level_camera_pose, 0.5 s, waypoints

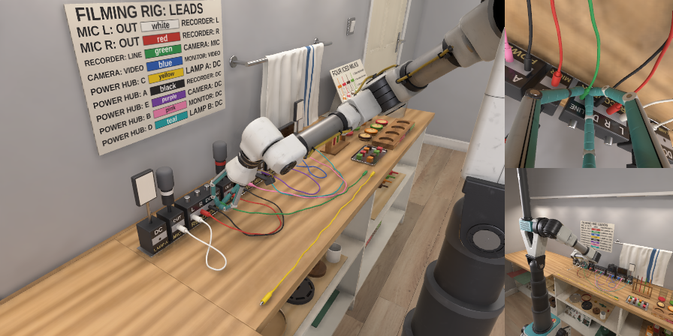R -97 556 841, -41 86 31, -60 0 -80, 3, tips 0 -16 198, 5 1 200, -2 2 199. Base. Camera 600, 0 46 89, 100 0 0
R476639460459586531440500420003t500500500i500500500m500500500 B500500500

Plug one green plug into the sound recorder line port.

R476639460459586531440500420005t500496500i500502500m497501500
